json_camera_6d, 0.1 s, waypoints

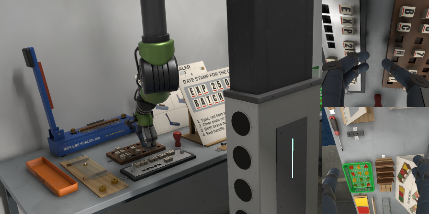R 481 -334 1874, 9 96 27, -57 -18 80, 126, tips 0 -75 146, 12 74 147, -12 74 147. L -56 149 1489, 10 96 28, -55 -18 81, 22, tips 0 20 145, 12 -19 147, -12 -18 146. Base. Camera 605, -9 -96 -28
{"right": {"position": [0.481, -0.334, 1.874], "rotation": [-0.817, 0.228, -0.529, -0.569, -0.178, 0.803], "gripper": 0.126, "thumb": [0.000, -0.075, 0.146], "index": [0.012, 0.074, 0.147], "middle": [-0.012, 0.074, 0.147]}, "left": {"position": [-0.056, 0.149, 1.489], "rotation": [-0.829, 0.232, -0.509, -0.551, -0.181, 0.815], "gripper": 0.022, "thumb": [0.000, 0.020, 0.145], "index": [0.012, -0.019, 0.147], "middle": [-0.012, -0.018, 0.146]}, "base": [0.000, 0.000, 0.000]}

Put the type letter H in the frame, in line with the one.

{"right": {"position": [0.481, -0.334, 1.874], "rotation": [-0.817, 0.229, -0.529, -0.569, -0.179, 0.802], "gripper": 0.126, "thumb": [0.000, -0.075, 0.146], "index": [0.012, 0.074, 0.147], "middle": [-0.012, 0.074, 0.147]}, "left": {"position": [-0.088, 0.150, 1.519], "rotation": [-0.843, 0.217, -0.492, -0.531, -0.190, 0.826], "gripper": 0.021, "thumb": [0.000, 0.018, 0.145], "index": [0.012, -0.019, 0.147], "middle": [-0.012, -0.019, 0.146]}, "base": [0.001, 0.001, -0.001]}
